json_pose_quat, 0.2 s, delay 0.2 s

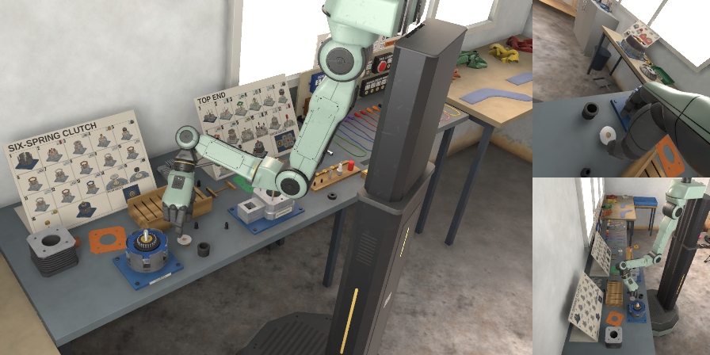R 422 209 72, -6 2 -100, -34 94 4, 37, tips 20 18 149, 20 95 150, 8 53 89, -14 48 80. Base. Camera -424 1202 1178, 41 -71 -58, -84 -54 8
{"arm": {"position": [0.422, 0.209, 0.072], "rotation": [0.026, 0.174, -0.984, -0.017], "gripper": 0.037, "thumb": [0.020, 0.018, 0.149], "index": [0.020, 0.095, 0.150], "middle": [0.008, 0.053, 0.089], "ring": [-0.014, 0.048, 0.080]}, "base": [0.000, 0.000, 0.000]}

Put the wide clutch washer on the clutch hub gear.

{"arm": {"position": [0.421, 0.208, 0.060], "rotation": [0.029, 0.175, -0.984, -0.011], "thumb": [0.020, 0.017, 0.149], "ring": [-0.014, 0.048, 0.079]}}
